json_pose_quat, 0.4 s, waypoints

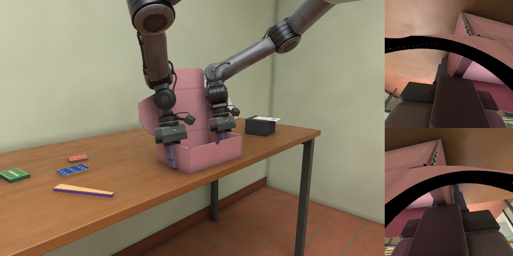R 412 -87 18, -25 2 -97, -5 -100 -1, 25. L 424 156 18, -24 2 -97, -4 -100 -1, 14. Base. Camera -228 715 326, 70 -68 -22, -70 -72 0
{"right": {"position": [0.412, -0.087, 0.018], "rotation": [0.009, -0.992, 0.022, 0.125], "gripper": 0.025}, "left": {"position": [0.424, 0.156, 0.018], "rotation": [0.007, -0.993, 0.017, 0.121], "gripper": 0.014}, "base": [0.000, 0.000, 0.000]}

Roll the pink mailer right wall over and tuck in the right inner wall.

{"right": {"position": [0.401, -0.086, 0.024], "rotation": [0.007, -0.987, 0.018, 0.157], "gripper": 0.026}, "left": {"position": [0.419, 0.155, 0.027], "rotation": [0.009, -0.990, 0.013, 0.142], "gripper": 0.027}}
